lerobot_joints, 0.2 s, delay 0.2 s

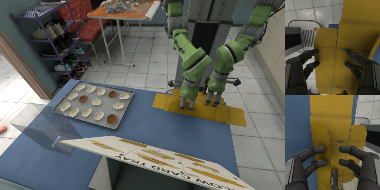R joints -18 -16 65 50 135 134 -32, 434 -64 30, -15 3 -99, -99 -2 15, 30, tips 18 -23 130, 18 23 130, -18 23 130, -18 -22 129. L joints -27 -24 48 81 131 134 -22, 375 44 16, -2 -1 -100, 100 1 -2, 69, tips 18 43 145, 18 -43 145, -18 -44 145, -18 42 145. Torso joints 710. Base. Camera 901 -127 555, -65 -21 -73, -26 96 -5
{"right_j1.pos": -17.7, "right_j2.pos": -16.0, "right_j3.pos": 64.6, "right_j4.pos": 49.9, "right_j5.pos": 134.6, "right_j6.pos": 134.4, "right_j7.pos": -32.3, "right_grip.pos": 24, "right_thumb_x.pos": 18.4, "right_thumb_y.pos": -23.1, "right_thumb_z.pos": 130.2, "right_index_x.pos": 18.4, "right_index_y.pos": 22.7, "right_index_z.pos": 130.4, "right_middle_x.pos": -18.4, "right_middle_y.pos": 22.9, "right_middle_z.pos": 130.3, "right_ring_x.pos": -18.4, "right_ring_y.pos": -21.7, "right_ring_z.pos": 129.2, "left_j1.pos": -26.9, "left_j2.pos": -24.0, "left_j3.pos": 47.7, "left_j4.pos": 81.4, "left_j5.pos": 130.9, "left_j6.pos": 134.5, "left_j7.pos": -22.1, "left_grip.pos": 55, "left_thumb_x.pos": 18.4, "left_thumb_y.pos": 42.6, "left_thumb_z.pos": 145.2, "left_index_x.pos": 18.4, "left_index_y.pos": -42.6, "left_index_z.pos": 144.8, "left_middle_x.pos": -18.4, "left_middle_y.pos": -43.5, "left_middle_z.pos": 145.4, "left_ring_x.pos": -18.4, "left_ring_y.pos": 42.5, "left_ring_z.pos": 144.8, "t1.pos": 709.5, "forward.pos": 0.0, "left.pos": 0.0, "turn_left.pos": 0.0}

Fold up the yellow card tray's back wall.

{"right_j1.pos": -22.2, "right_j2.pos": -30.3, "right_j3.pos": 67.8, "right_j4.pos": 66.1, "right_j5.pos": 133.5, "right_j6.pos": 128.6, "right_j7.pos": -25.0, "right_grip.pos": 24, "right_thumb_x.pos": 18.4, "right_thumb_y.pos": -22.6, "right_thumb_z.pos": 130.9, "right_index_x.pos": 18.4, "right_index_y.pos": 23.1, "right_index_z.pos": 130.3, "right_middle_x.pos": -18.4, "right_middle_y.pos": 23.2, "right_middle_z.pos": 130.4, "right_ring_x.pos": -18.4, "right_ring_y.pos": -21.8, "right_ring_z.pos": 130.1, "left_j1.pos": -26.9, "left_j2.pos": -24.1, "left_j3.pos": 48.0, "left_j4.pos": 80.9, "left_j5.pos": 130.5, "left_j6.pos": 135.3, "left_j7.pos": -22.6, "left_grip.pos": 55, "left_thumb_x.pos": 18.3, "left_thumb_y.pos": 42.3, "left_thumb_z.pos": 145.2, "left_index_x.pos": 18.4, "left_index_y.pos": -42.7, "left_index_z.pos": 144.7, "left_middle_x.pos": -18.4, "left_middle_y.pos": -43.3, "left_middle_z.pos": 145.4, "left_ring_x.pos": -18.4, "left_ring_y.pos": 45.1, "left_ring_z.pos": 146.6, "t1.pos": 708.9, "forward.pos": 0.0, "left.pos": 0.0, "turn_left.pos": 0.0}
